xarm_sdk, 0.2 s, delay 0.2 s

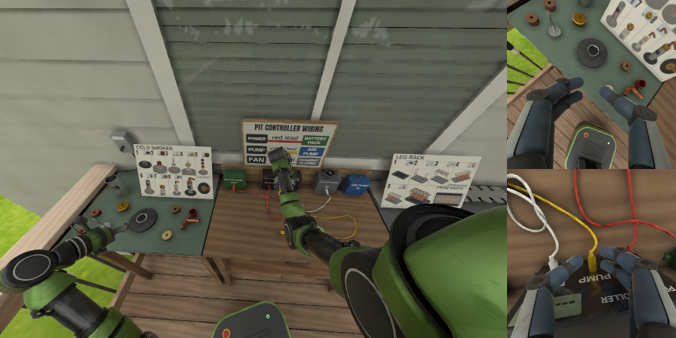R 621 -349 71, 4 11 -99, 35 93 11, 24, tips 0 -21 145, 12 20 146, -12 20 147. L 498 369 231, 57 8 -82, 30 -95 12, 23, tips 0 20 145, 12 -20 147, -12 -20 147. Base. Head -17 46. Camera 112 -24 824, 66 -21 -72, -30 -95 0
right.set_servo_cartesian([620.7, -349.0, 71.1, 173.5, -0.2, 159.6])
right.set_gripper_position(164)
right.move_thumb(0.0, -21.1, 145.4)
right.move_index(11.5, 20.4, 146.2)
right.move_middle(-11.5, 20.2, 146.6)
left.set_servo_cartesian([498.0, 368.6, 230.9, 171.8, -34.5, 22.5])
left.set_gripper_position(156)
left.move_thumb(0.0, 20.5, 145.1)
left.move_index(11.5, -19.8, 146.6)
left.move_middle(-11.5, -19.8, 146.6)
base.move(0.0, 0.0, 0.0)
head.move(-17.3, 45.9)

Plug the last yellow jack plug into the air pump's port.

right.set_servo_cartesian([583.0, -338.0, 101.7, 177.1, 7.6, 172.7])
right.set_gripper_position(162)
right.move_thumb(0.0, -21.4, 145.3)
right.move_index(11.5, 20.5, 146.2)
right.move_middle(-11.5, 20.2, 146.7)
left.set_servo_cartesian([497.9, 368.6, 230.9, 171.7, -34.5, 22.5])
left.set_gripper_position(157)
left.move_thumb(0.0, 20.7, 145.2)
left.move_index(11.5, -20.0, 146.1)
left.move_middle(-11.5, -20.0, 146.1)
base.move(0.1, 0.0, 0.0)
